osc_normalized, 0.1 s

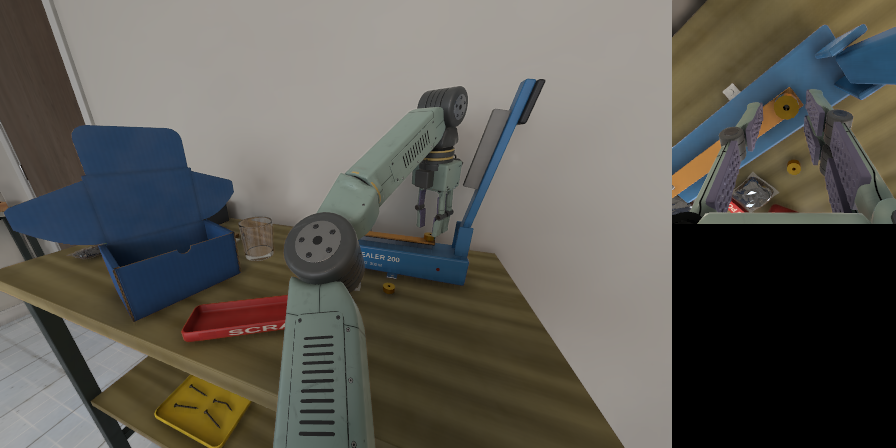R 783 -129 1202, 12 -8 -99, -74 -67 -4, 40. Base. Camera 248 15 1386, 93 15 -35, 16 -99 0

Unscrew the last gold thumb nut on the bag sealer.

[0.001, -0.004, -0.022, -0.001, 0.037, 0.073, 0.34, 0.000, 0.000, 0.000]
